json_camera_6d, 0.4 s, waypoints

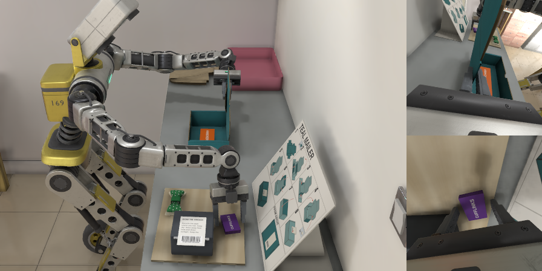R 83 263 1416, 4 95 29, 98 -9 15, 73. L 96 -159 1833, -3 84 -55, -100 -2 3, 9. Base. Camera 1001, 0 -85 -53
{"right": {"position": [0.083, 0.263, 1.416], "rotation": [-0.169, -0.282, 0.944, 0.985, -0.091, 0.149], "gripper": 0.073}, "left": {"position": [0.096, -0.159, 1.833], "rotation": [-0.014, -0.547, -0.837, -0.999, -0.020, 0.030], "gripper": 0.009}, "base": [0.000, 0.000, 0.000]}

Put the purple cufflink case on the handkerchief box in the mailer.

{"right": {"position": [0.083, 0.263, 1.416], "rotation": [-0.170, -0.283, 0.944, 0.984, -0.093, 0.149], "gripper": 0.071}, "left": {"position": [0.096, -0.159, 1.833], "rotation": [-0.014, -0.547, -0.837, -0.999, -0.020, 0.030], "gripper": 0.009}, "base": [0.000, 0.000, 0.000]}
